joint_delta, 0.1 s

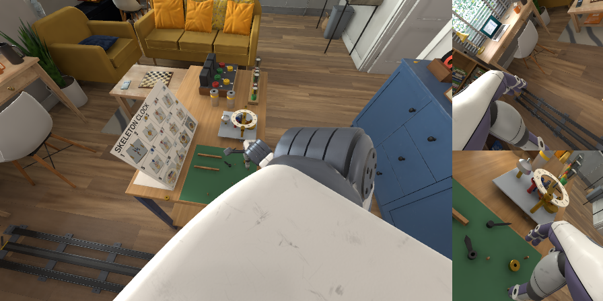R joints -33 13 23 122 -3 -66 45, 291 -458 59, 0 0 -100, 60 -80 0, 81, tips 15 1 124, 23 96 126, 6 97 125, -10 40 66, -21 39 59. L joints 95 43 -68 113 68 -98 64, 539 151 493, 0 0 -100, -100 0 0, 96, tips 15 12 123, 21 -106 124, 4 -106 125, -13 -107 122, -28 -104 102. Torso joints 837. Base. Head -52 55. Camera 95 -57 737, 36 -45 -82, -78 -62 0

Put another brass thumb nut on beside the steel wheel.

R498502499497502506498480t500511500i500489500m500488500r500500500l500500500 B500500500
